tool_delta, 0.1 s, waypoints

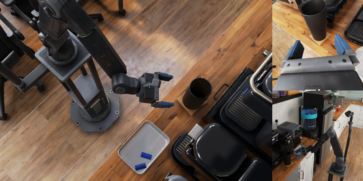R 116 853 302, 93 36 -2, -2 0 -100, 94. Camera 966, 0 94 34, 100 0 0

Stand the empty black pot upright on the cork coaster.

R503500495500498500500
